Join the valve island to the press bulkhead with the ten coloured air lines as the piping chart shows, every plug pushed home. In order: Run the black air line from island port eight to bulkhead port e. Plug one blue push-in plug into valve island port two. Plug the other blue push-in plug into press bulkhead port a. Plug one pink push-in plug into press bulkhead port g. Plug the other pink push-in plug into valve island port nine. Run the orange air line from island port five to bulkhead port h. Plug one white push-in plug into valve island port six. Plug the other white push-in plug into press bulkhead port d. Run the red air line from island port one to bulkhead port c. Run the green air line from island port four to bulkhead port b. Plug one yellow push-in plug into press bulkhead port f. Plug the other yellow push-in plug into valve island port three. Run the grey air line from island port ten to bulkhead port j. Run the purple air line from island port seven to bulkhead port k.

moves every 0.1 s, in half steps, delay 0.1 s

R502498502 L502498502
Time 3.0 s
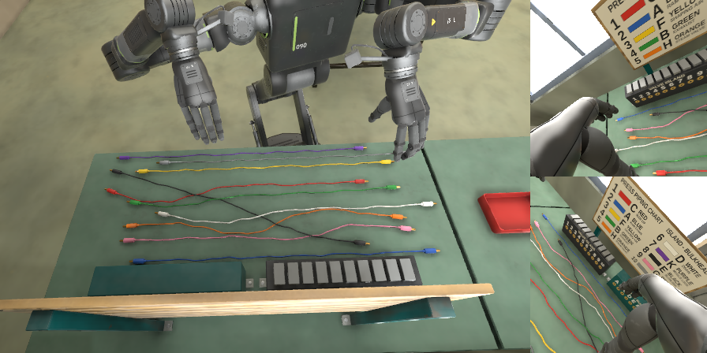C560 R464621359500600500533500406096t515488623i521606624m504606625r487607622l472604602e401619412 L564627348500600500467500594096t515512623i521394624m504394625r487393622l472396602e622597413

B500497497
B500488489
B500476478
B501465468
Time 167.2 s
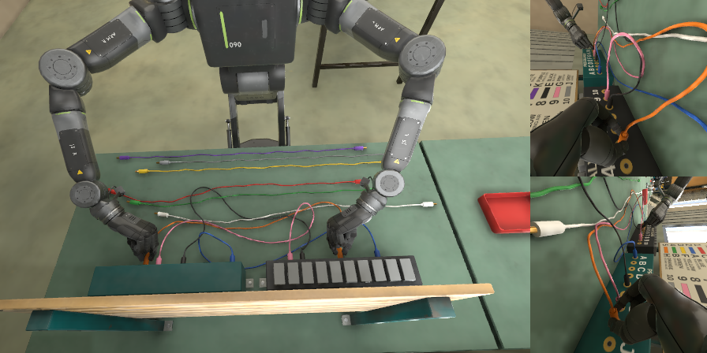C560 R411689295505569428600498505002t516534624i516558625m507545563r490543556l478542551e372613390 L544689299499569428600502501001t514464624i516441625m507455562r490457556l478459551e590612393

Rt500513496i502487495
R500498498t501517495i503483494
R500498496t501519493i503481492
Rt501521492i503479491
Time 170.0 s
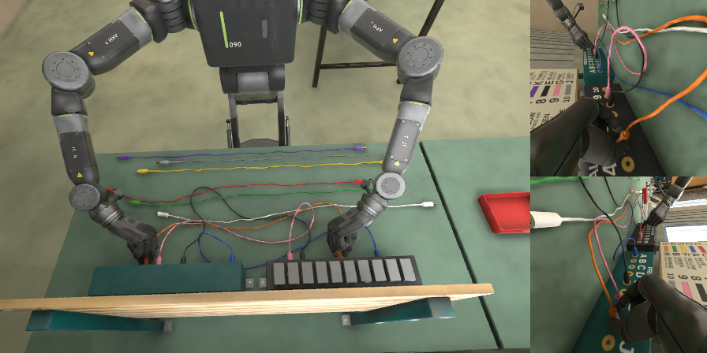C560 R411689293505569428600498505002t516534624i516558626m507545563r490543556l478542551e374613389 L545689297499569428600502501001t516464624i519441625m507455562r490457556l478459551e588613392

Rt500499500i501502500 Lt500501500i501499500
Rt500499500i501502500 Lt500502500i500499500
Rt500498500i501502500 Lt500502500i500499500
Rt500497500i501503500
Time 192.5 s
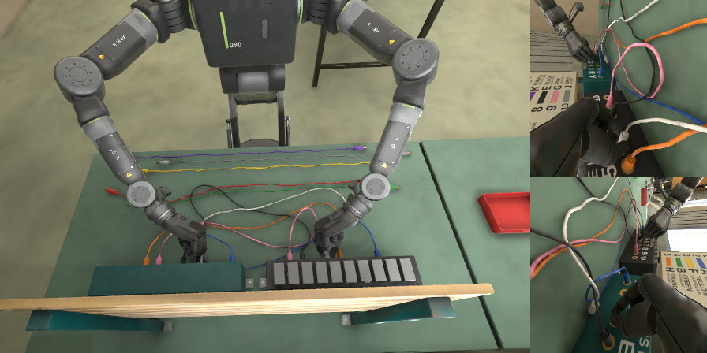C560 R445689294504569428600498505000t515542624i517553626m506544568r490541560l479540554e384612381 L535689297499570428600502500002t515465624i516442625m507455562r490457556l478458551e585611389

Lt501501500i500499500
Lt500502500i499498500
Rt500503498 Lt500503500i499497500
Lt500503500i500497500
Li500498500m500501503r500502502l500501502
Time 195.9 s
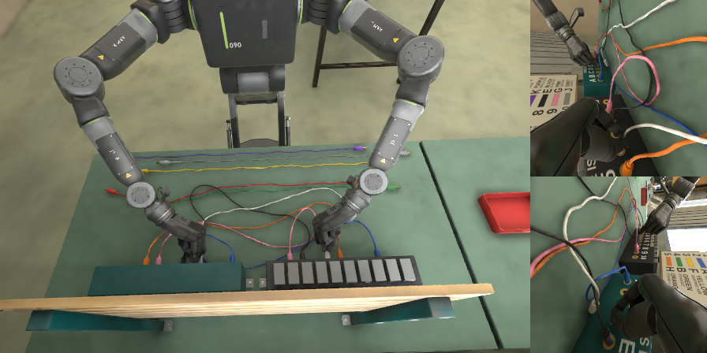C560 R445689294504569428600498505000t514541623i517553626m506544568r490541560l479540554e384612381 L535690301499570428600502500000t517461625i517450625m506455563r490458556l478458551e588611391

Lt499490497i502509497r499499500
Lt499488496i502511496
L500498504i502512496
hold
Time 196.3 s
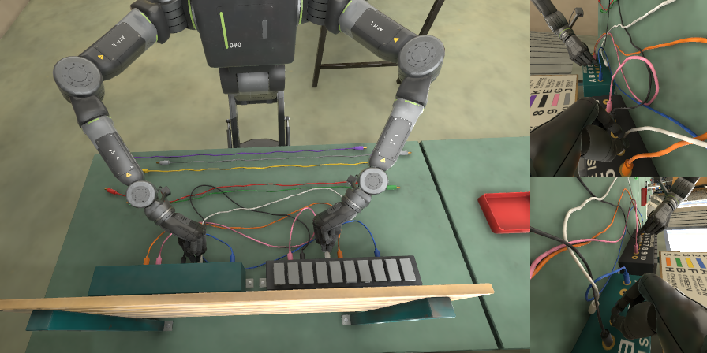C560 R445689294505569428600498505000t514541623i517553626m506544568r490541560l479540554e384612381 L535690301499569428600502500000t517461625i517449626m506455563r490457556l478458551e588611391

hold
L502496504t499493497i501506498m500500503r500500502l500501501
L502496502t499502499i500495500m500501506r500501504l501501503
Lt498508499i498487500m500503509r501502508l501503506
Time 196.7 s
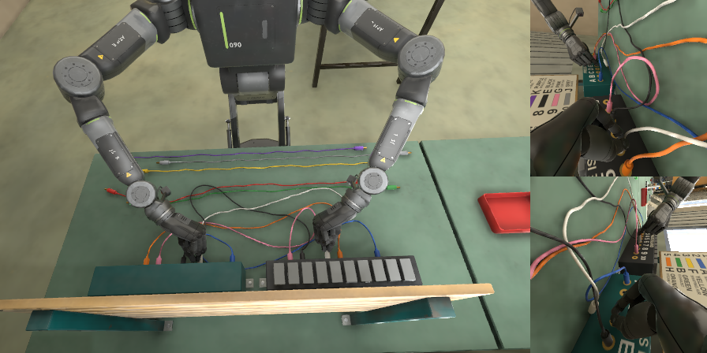C560 R445689295505569428600498505000t514541623i517553626m506544568r490541560l479540554e384612381 L535689301499569428600502500000t517462625i517449625m506455563r490457557l478459551e588611392

Lt499507499i498483501m500501508l501502507
Lt499506500i498487499m500500506
Li500496499m500500502r500500502
Lt500501500m500500501r500500502l500500501
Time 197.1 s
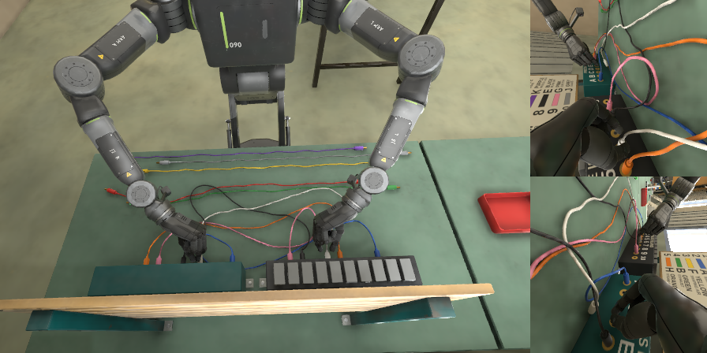C560 R445689295505569428600498505000t514541623i517553626m506544568r490541560l479540554e384612381 L535689301499570428600502500008t515469624i515435626m507457573r491459564l479461558e588611392

R500496504t500503499i500498499r500500501l500500501 Li500502500
R500494510t500497500i499503500m500500503r500500502l500500502
R499488518t500491500i499509500m500500505r500499505l500499504
R497486528t500489500i499510500m500500505r500499505l500499504
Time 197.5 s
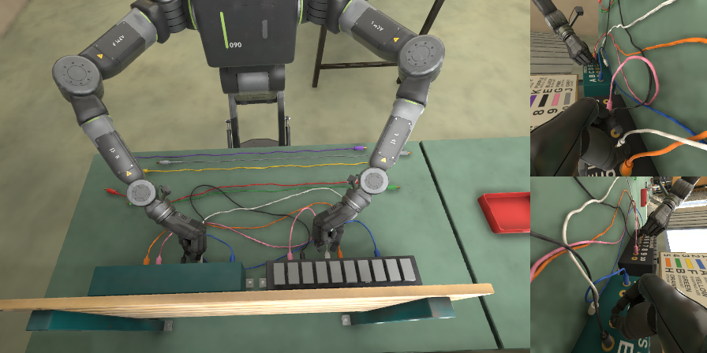C560 R445689296505569428600498505000t514540623i517554626m506544570r490541562l479540556e384611381 L535689301499570428600502500009t515470624i515436626m507457574r491459566l479461559e588611392

R497486540t500492500i499507500r500499503l500499503
R494490554t500497501
R494496560
R492500562
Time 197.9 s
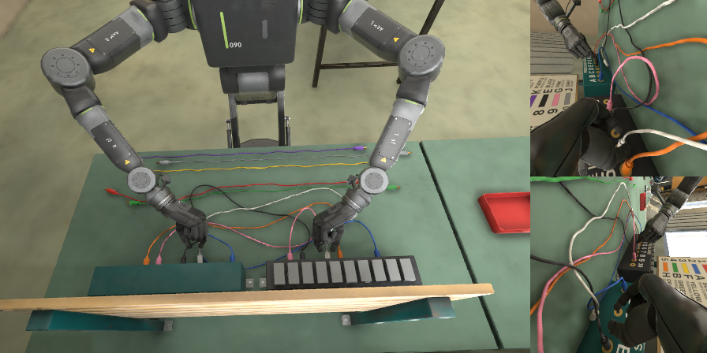C560 R444686306504569428600498504007t514531624i516562626m507544574r490540566l479539559e376609387 L535689301499569428600502500009t515470624i515436626m507457574r491459566l479461559e588611391

R494508556
R495514542
R497516528
R498512514t501501500
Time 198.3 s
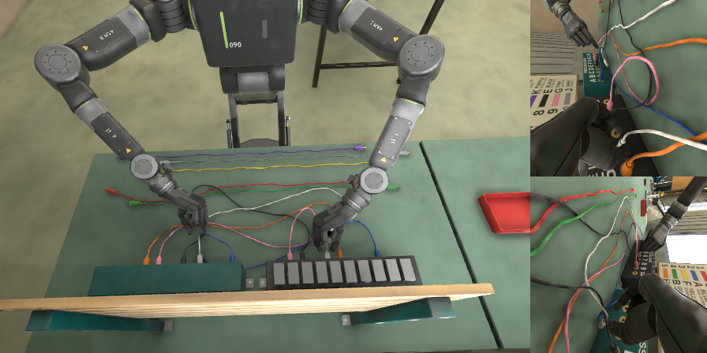C560 R443689315504569428600498505007t514531624i516562626m507544574r490540566l479539559e371611391 L535689301499569428600502500009t515470624i515436626m507457574r491459566l479461559e588611391

R500508508
hold
hold
hold
R500506502
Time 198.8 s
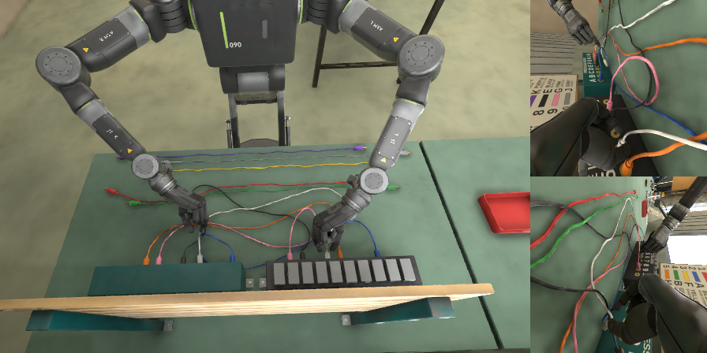C560 R443690316504569428600498505006t515532624i516562626m507544574r490540566l479539559e370613392 L535689301499570428600502500009t515470624i515436626m507457574r491459566l479461559e588611391

R500516502
R502522502
R502518502t500502500i500498500
R502510502t500505500i500496500
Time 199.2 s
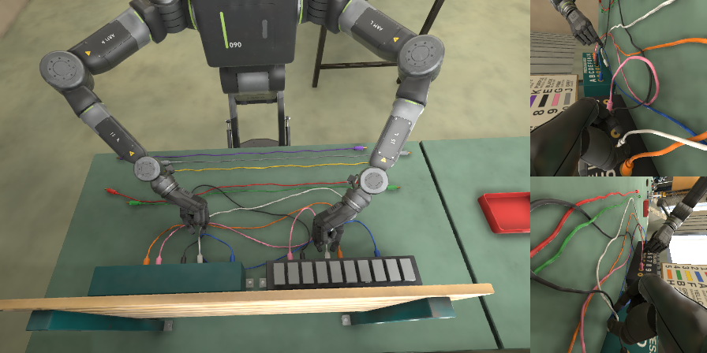C560 R443695316504569428600498505005t515533624i516562626m507544574r490540566l479539559e370616392 L535689301499570428600502500009t515470624i515436626m507457574r491459566l479461559e588611391

Ri500496500
R502498502t500505500i501495500
R504498502t500504500i501495500
Rt500504500i501495500
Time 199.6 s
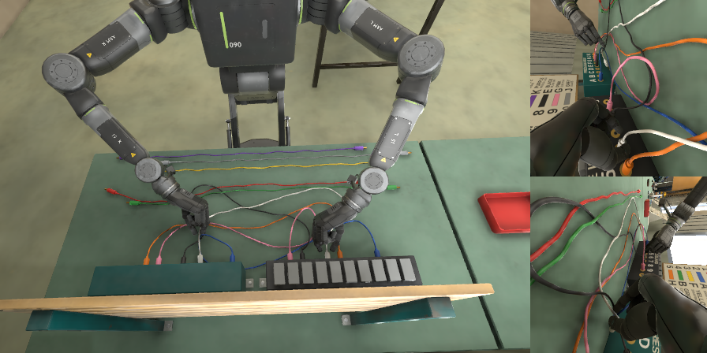C560 R443695316504569428600498505000t515538624i516558626m507544574r490540566l479539559e370617392 L535689301499570428600502500009t515470624i515436626m507457574r491459566l479461559e588611391

Rt499504500i500494500
R502496502t500505500i501493499
Rt500507500i501492498
R502498502
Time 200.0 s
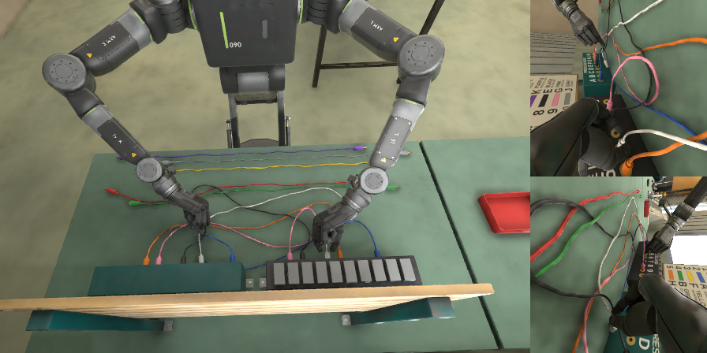C560 R444695316505569428600498505000t515540625i516554626m507544574r490540566l479539559e370617392 L535689301499570428600502500009t515470624i515436626m507457574r491459566l479461559e588611391

Rt500506498
Rt500512496i502488496m500500498r500501499l500500499
Rt501517494i503484494m500500497r500500497l501500497
Ri503484494m500500497
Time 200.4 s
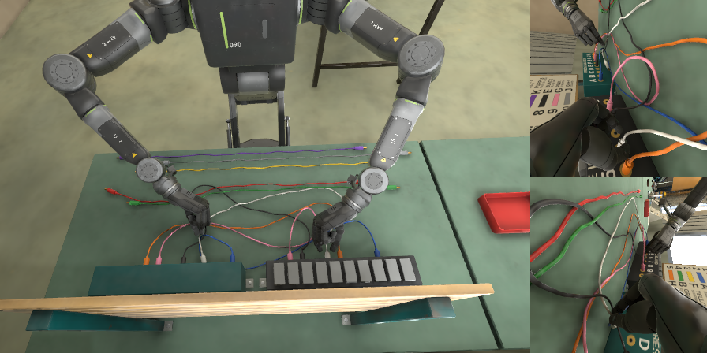C560 R444695316504569428600498505000t515542626i517551626m507544572r490540565l479539558e371617392 L535689301499570428600502500009t515470624i515436626m507457574r491459566l479461559e588611391

Rm500500497r500500497
Rm500500497r500500497l501500498
Rm500500497l500500498
Rm500500497r500500497l500500498
Rm500500497r500500497l500500498
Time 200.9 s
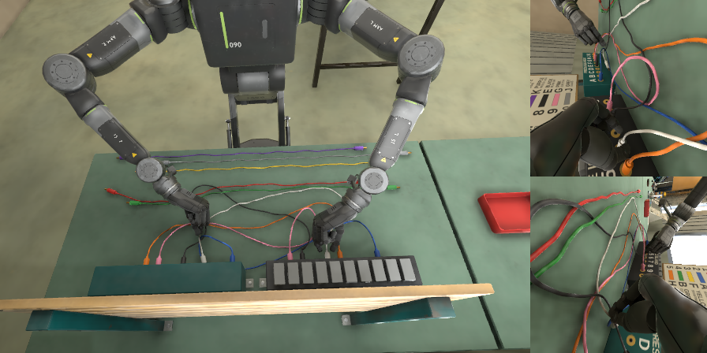C560 R444695316505569428600498505000t513543625i522549625m507544568r491540561l479539555e371617392 L535689301499570428600502500009t515470624i515436626m507457574r491459566l479461559e588611391

Rm500500497l500501498
Rm500500497r499501498l500501498
hold
Rm500501498r499501499l500501499
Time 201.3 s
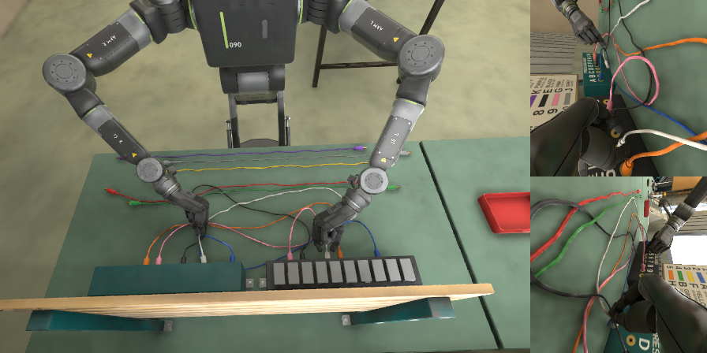C560 R444695316505569428600498505000t512543625i522548625m507544564r490540558l479540552e371617392 L535689301499570428600502500009t515470624i515436626m507457574r491459566l479461559e588611391

Rr500501499l500501499
Rr500501499
Rr500501499l500501499
Rr500501499
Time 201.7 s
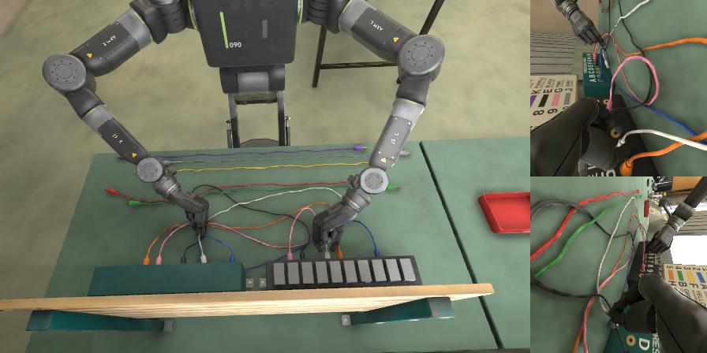C560 R444695316504569428600498505000t512544625i521547625m507545563r490541557l478541552e371617392 L535689301499570428600502500009t515470624i515436626m507457574r491459566l479461559e588611391

Rr500502499
hold
hold
hold
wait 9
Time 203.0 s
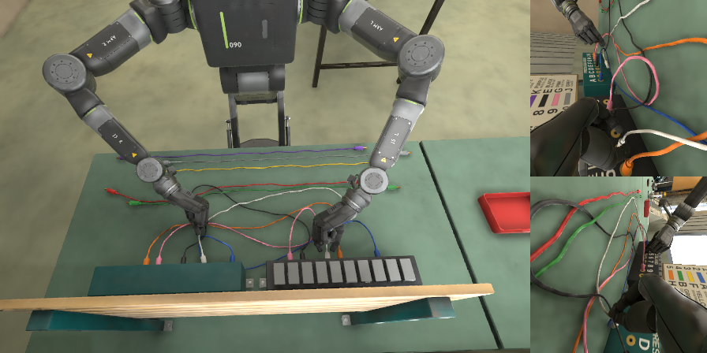C560 R444695316504569428600498505000t511545624i521546624m507545563r490543556l478542551e371617392 L535689301499570428600502500009t515470624i515436626m507457574r491459566l479461559e588611391

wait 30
R500496502
R498496502t505506498i497495498m500500502r500499502l500499501
R496496502t505494500i496506500m500499504r500499504l501499503
R496496502t505487500i496516501m500497508r500496507l501497506
R496498502t506488500i498517501m500499509r500498508l501498507
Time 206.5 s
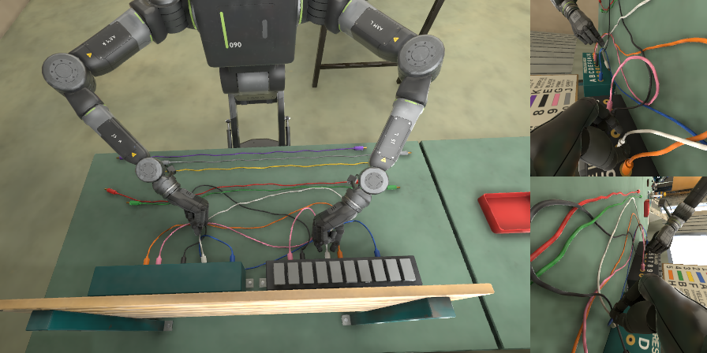C560 R443695316504569428600498505000t509542624i518548624m507544566r490542559l478541553e370617392 L535689301499570428600502500009t515470624i515436626m507457574r491459566l479461559e588611391

R498502502i498512501m500500507
R498510502m500500502
R498514502i499500500m500500502l500500501
Rr500500501
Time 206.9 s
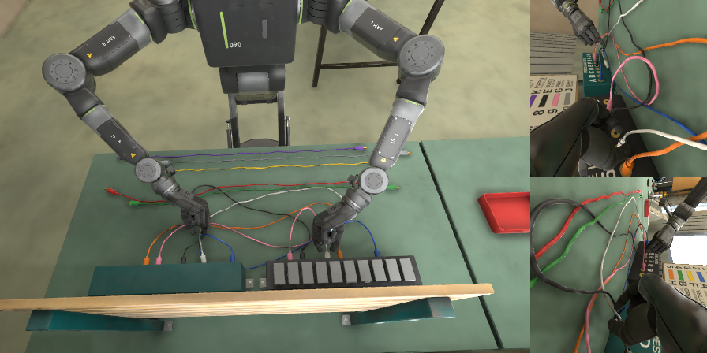C560 R443696316504569428600498505007t515532624i516563625m507543573r490540565l479539559e370618393 L535689301499570428600502500009t515470624i515436626m507457574r491459566l479461559e588611391

R500502502
hold
hold
hold
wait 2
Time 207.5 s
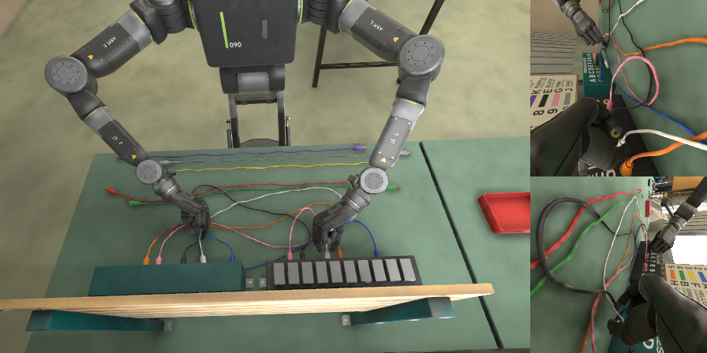C560 R443697316504569428600498505007t515531624i516563625m507543575r490540566l479539559e370619393 L535689301499570428600502500009t515470624i515436626m507457574r491459566l479461559e588611391

hold
R502496502t499504500i500496500
R504496500
Rt500504500i500495500
R502496502t500504500i500495500
R502496502t500504500i500495500
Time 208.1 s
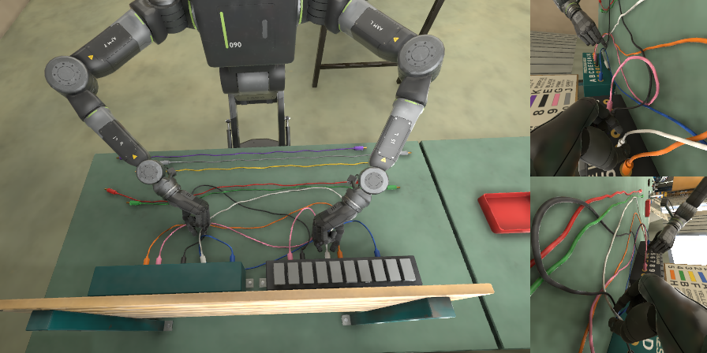C560 R443697316504569428600498505001t515535624i516558626m507543575r490540566l479539559e371619392 L535689301499570428600502500009t515470624i515436626m507457574r491459566l479461559e588611391

R502496502t500504500i501495500
Rt500504500i501494499
R504496502t500505500i501494499
Ri501494499
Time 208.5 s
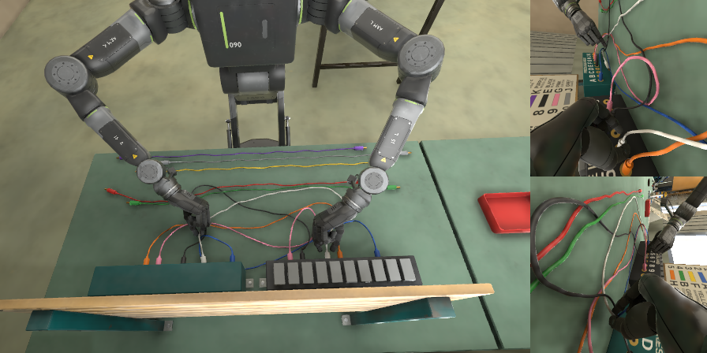C560 R443697316504569428600498505000t515538625i516554626m507543575r490540566l479539559e371619392 L535689301499570428600502500009t515470624i515436626m507457574r491459566l479461559e588611391

R502498502t500507499
Rt500508499i501493498
Rt500506498i500495498m500500499
Rt501510497i502490497m500500498r500500498l500500499
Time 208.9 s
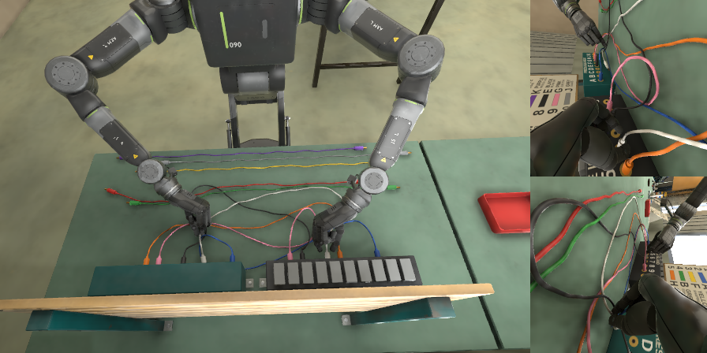C560 R444697316504569428600498505000t515539626i516554626m507543575r490540566l479539559e371619392 L535689301499570428600502500009t515470624i515436626m507457574r491459566l479461559e588611391

Rt502514495i503485495m500500497r500500497l501500497
Rt501516494i502485494m500500497
Rm500500497r500500497l501501497
R500496502m500500497r500500497l501500497
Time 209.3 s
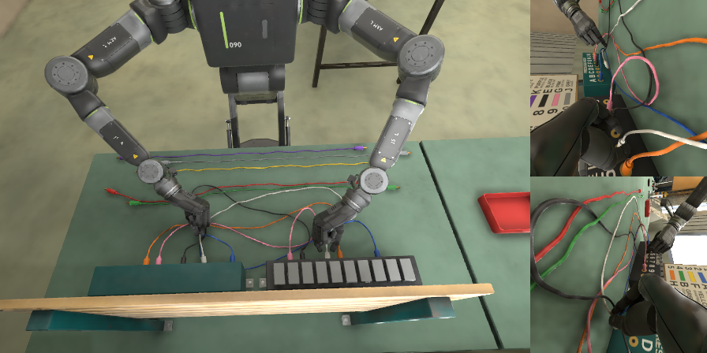C560 R444697316504569428600498505000t515539625i516553626m507543571r490540563l479539557e371619392 L535689301499570428600502500009t515470624i515436626m507457574r491459566l479461559e588611391

R500492504m500500497l500500498
R500486504500502500500i503484494m500500497r500500497l500500498
R500478506m500500497l500500498
R500470508500504500500m500500497r500501497l500501498
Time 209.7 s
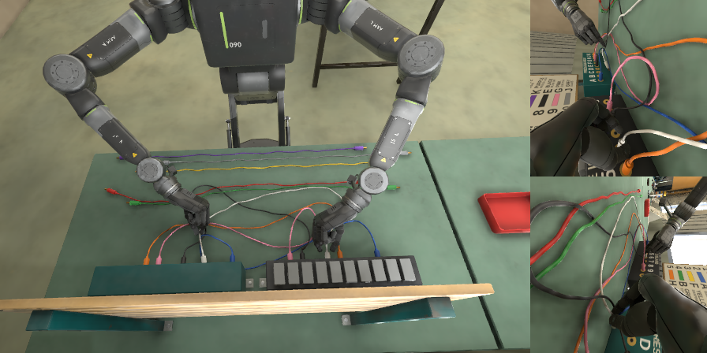C560 R444695316504569428600498504000t515539625i516554626m507543568r490540560l479539554e370618392 L535689301499570428600502500009t515470624i515436626m507457574r491459566l479461559e588611391

R500466508500506500500m500500497l500501498
R502462508500510500500m500500497
R502456508500516500500m500501498r499501498l500501499
R504450508500522500500
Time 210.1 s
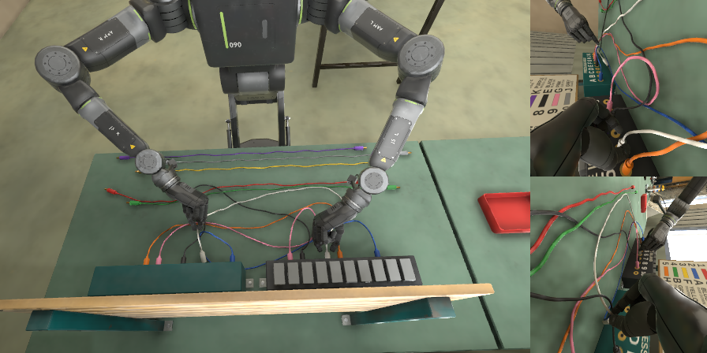C560 R444687318499569428600498496000t515539625i516554626m507544564r490541557l479540552e369611393 L535689301499570428600502500009t515470624i515436626m507457574r491459566l479461559e588611391

R504448508500524500500m500501499l500501499
R504446508500526500500r500502499
R502446510500528500500
R498454512500530500500
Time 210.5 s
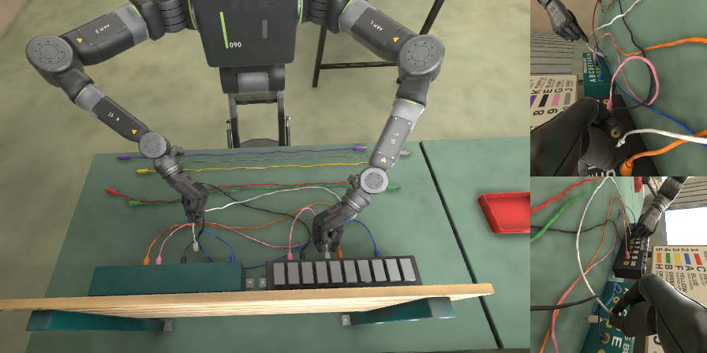C560 R444676319485570430597498478000t515539625i516553626m507545563r490543556l478541551e368605394 L535689301499570428600502500009t515470624i515436626m507457574r491459566l479461559e588611391

R491466516500532500500
R487480518500534500500
R483490519498536500500
R481494519498538502500e508508490
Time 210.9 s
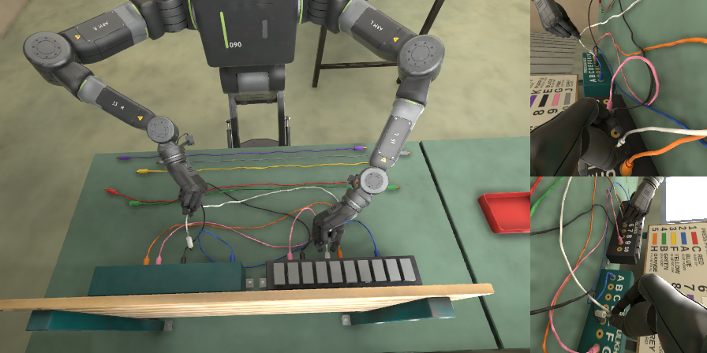C560 R441672322471570435591498458000t515539625i516553626m507545563r490543556l478541551e368605394 L535689301499570428600502500009t515470624i515436626m507457574r491459566l479461559e588611391

R479496519500538502500e512502486
R479496519500538500500e517504485
R479498521500538500500
R479500521500536500500
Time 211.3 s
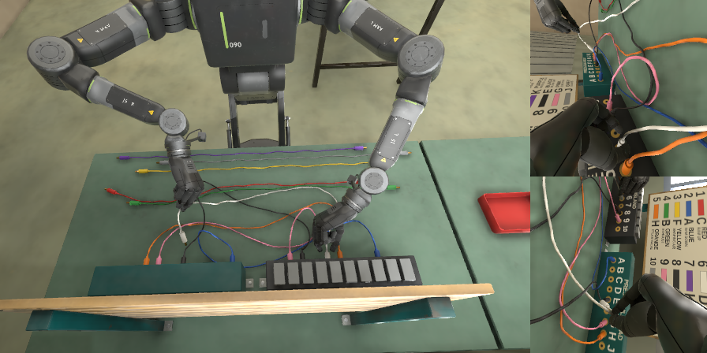C560 R435671327453570446573498432000t515539625i516553626m507545563r490543556l478541551e371607391 L535689301499570428600502500009t515470624i515436626m507457574r491459566l479461559e588611391

R479506517500536502500
R477512515500538502500
R475520515500538500500
R476526513500538500500e523518481
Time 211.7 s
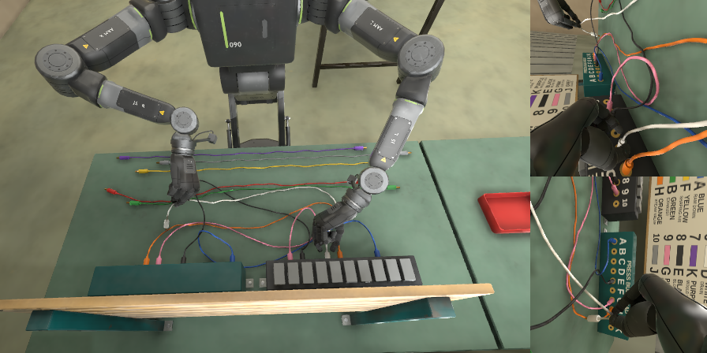C560 R431673330441570459556498417000t515539625i516553626m507545563r490543556l478541551e374609389 L535689301499570428600502500009t515470624i515436626m507457574r491459566l479461559e588611391

R476528511500534502500e525516481
R480526509500530502500
R484520509500524500500
R490510506500514500500
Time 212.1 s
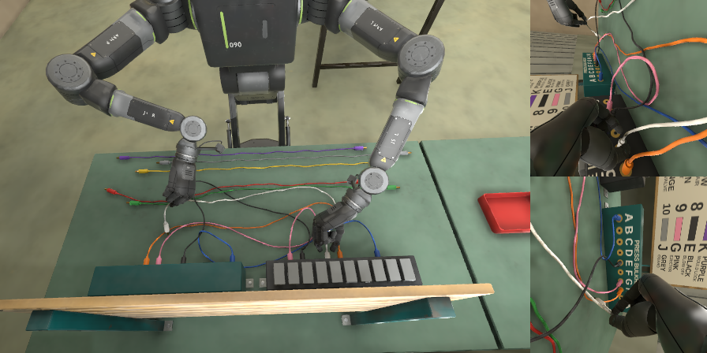C560 R426679332433570474535498406000t515539625i516553626m507545563r490543556l478541551e378614385 L535689301499570428600502500009t515470624i515436626m507457574r491459566l479461559e588611391

R496502504
R500500502500502500500
R500498502
hold
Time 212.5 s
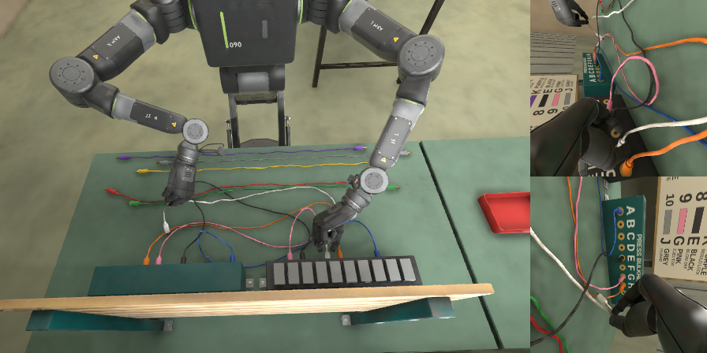C560 R425680333432570477530498405000t515539625i516553626m507545563r490543556l478541551e379615385 L535689301499570428600502500009t515470624i515436626m507457574r491459566l479461559e588611391

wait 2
R494498506
R486498512
R473500517500502500500
R463500521500504500500
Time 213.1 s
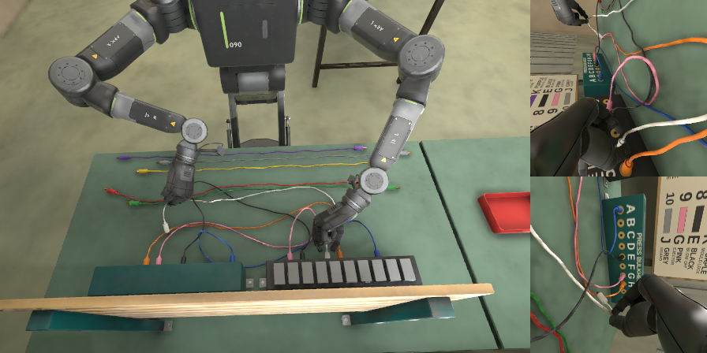C560 R424680334432570477530498405000t515539625i516553626m507545563r490543556l478541551e378615386 L535689301499570428600502500009t515470624i515436626m507457574r491459566l479461559e588611391

R457500527500504500500
R455500529500504500500
R459502527500504500500e473494525
R461504525500504502500
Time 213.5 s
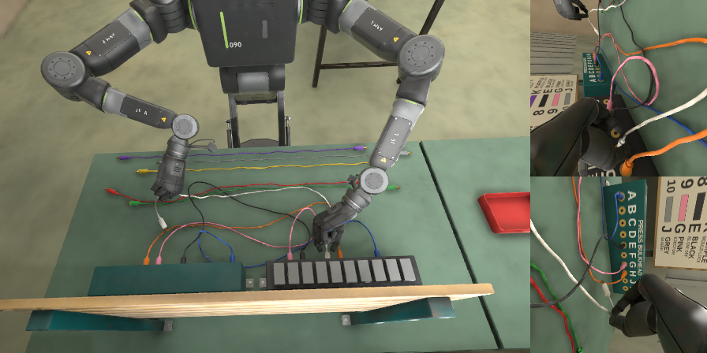C560 R415681339431570479528498404000t515539625i516553626m507545563r490543556l478541551e371615391 L535689301499570428600502500009t515470624i515436626m507457574r491459566l479461559e588611391

R473510521
R483518519500498500500
R495524516500496500500
R504526512500494500500
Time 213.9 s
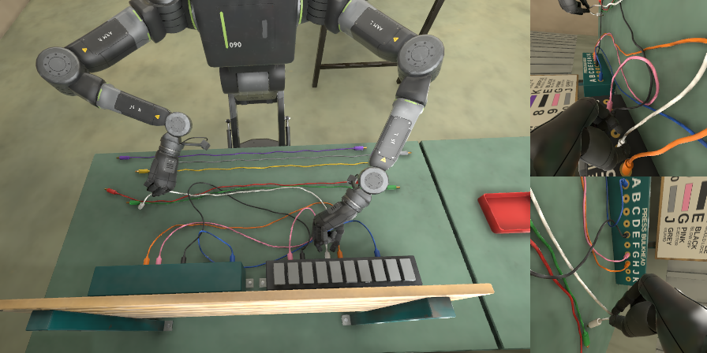C560 R409684343431569479527498404000t515539625i516553626m507545563r490543556l478541551e367616396 L535689301499570428600502500009t515470624i515436626m507457574r491459566l479461559e588611391

R510528510500492500500
R512526508500492500500
R512526508500492500500
R514524510500492500500
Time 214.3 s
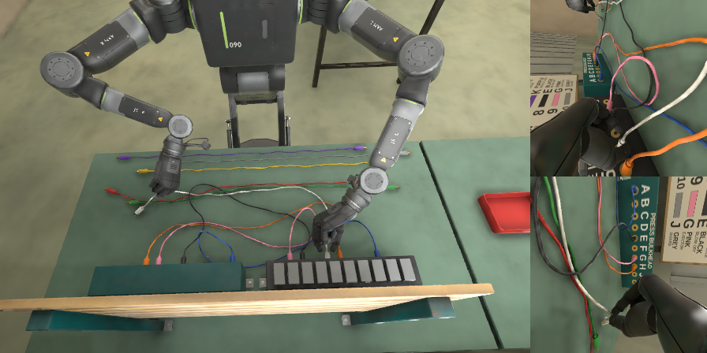C560 R411690345432569476532499405000t515539625i516553626m507545563r490543556l478541551e368619395 L535689301499570428600502500009t515470624i515436626m507457574r491459566l479461559e588611391

R514524510498490500500e506508494
R512524510500490500500
R512522508500492500500
R512520508500492498500
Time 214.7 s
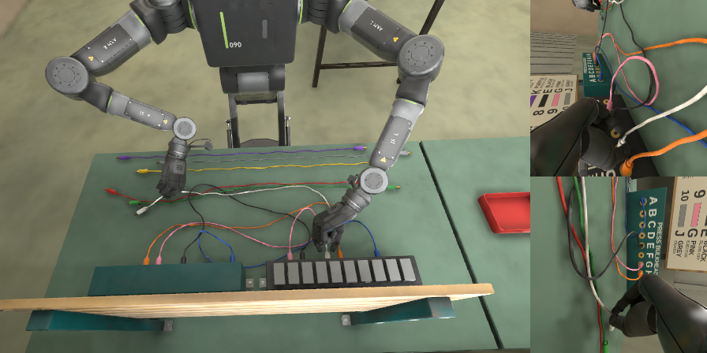C560 R414696346434569471539499408000t515539625i516553626m507545563r490543556l478541551e369621394 L535689301499570428600502500009t515470624i515436626m507457574r491459566l479461559e588611391

R510516506
R504510506500496500500
R502504504
hold
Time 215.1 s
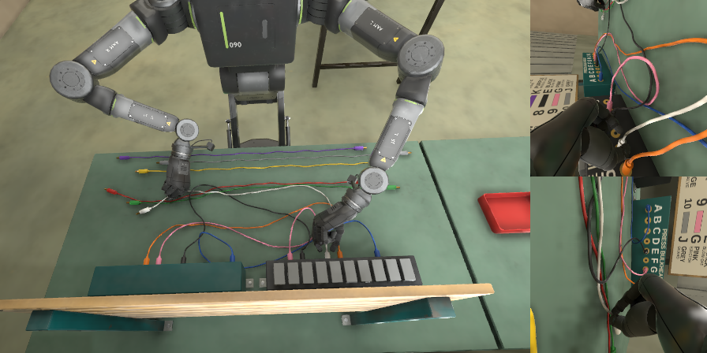C560 R415699347435569469542498409000t515539625i516553626m507545563r490543556l478541551e369623394 L535689301499570428600502500009t515470624i515436626m507457574r491459566l479461559e588611391

hold
Ri503485495
Rt501510497i501490497m500500503r500499502l500499501
Rt500500499i499501499m500499506r500499504l501499503
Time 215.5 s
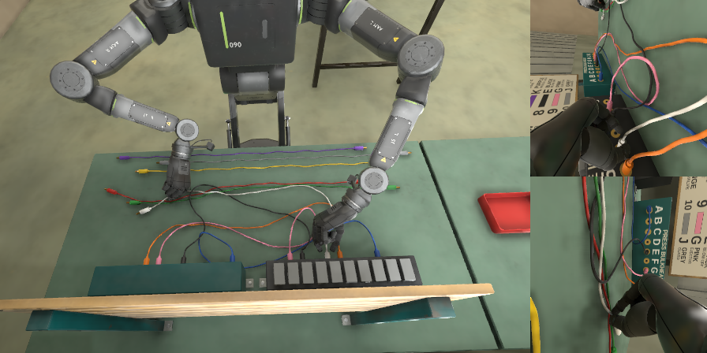C560 R415699347435569469542498409000t515539625i518553626m507545563r490543556l478541551e369623394 L535689301499570428600502500009t515470624i515436626m507457574r491459566l479461559e588611391

Rt500493499i498509499m500499510r500498508l501498507
Rt501493499i499512500m500499508r500499505l500499505
Rt501493499i499512498m500500506l500499503
Rt500497500i500505500r500500502l500500502
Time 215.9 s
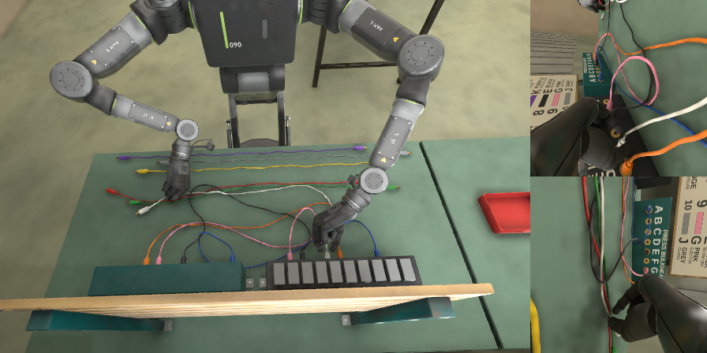C560 R415699347435569469542498409002t515534624i516558626m507543572r490541563l479539556e369623394 L535689301499570428600502500009t515470624i515436626m507457574r491459566l479461559e588611391

Ri500501500
Rr500500502
Rr500500502l500500502
Rr500499501
R500496502r500499501
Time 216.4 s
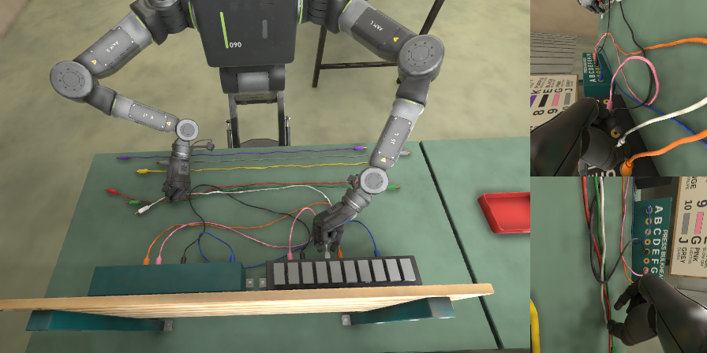C560 R415699347435569469542498409008t515531624i516563625m507544575r490541565l478539559e369623394 L535689301499570428600502500009t515470624i515436626m507457574r491459566l479461559e588611391

R500492500500498500500t500499500l501500500
R498480500500494500500
R496470498500490500500
R490470492498484500500
